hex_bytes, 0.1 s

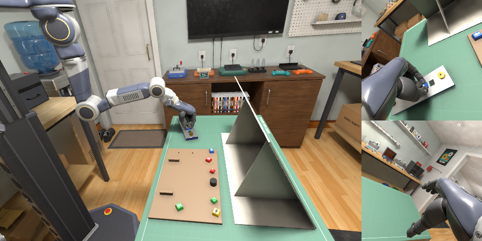R -230 221 103, 56 76 -31, 67 -64 -38, 96, tips 15 -12 123, 21 106 124, 4 106 125, -13 107 122, -28 104 102. L 4 439 710, 1 100 0, -97 1 -24, 0, tips 14 -36 124, 16 -57 125, 6 -44 74, -10 -40 66, -21 -39 60. Base. Camera 471, -4 49 87, 100 7 0

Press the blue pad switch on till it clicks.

8048007FE800800800000800800800800800800800800800800800800800800800800800800800800800FFF8008008007F480480B800800800800800800800800800800800800
